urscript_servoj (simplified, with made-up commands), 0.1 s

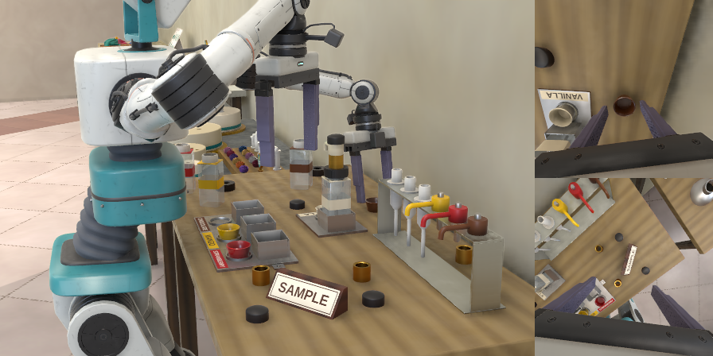R joints 151 78 -116 124 -60 111 -83, 290 -340 1092, 0 0 -100, -74 -67 0, 128. L joints 91 13 -106 48 108 -72 -44, 625 101 859, 4 -17 -98, 97 25 0, 73. Torso joints 340. Base. Camera -25 -1520 1364, 22 94 -25, 97 -23 -3
right: servoj([2.6393, 1.3577, -2.0185, 2.1727, -1.0389, 1.9343, -1.4410])
right: rq_move(0)
left: servoj([1.5887, 0.2263, -1.8423, 0.8313, 1.8936, -1.2556, -0.7602])
left: rq_move(109)
set_torso([0.340])
set_base([0.000, 0.000, 0.0000])

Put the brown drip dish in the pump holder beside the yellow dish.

left: servoj([1.5587, 0.2189, -1.8404, 0.8152, 1.8796, -1.2339, -0.7681])
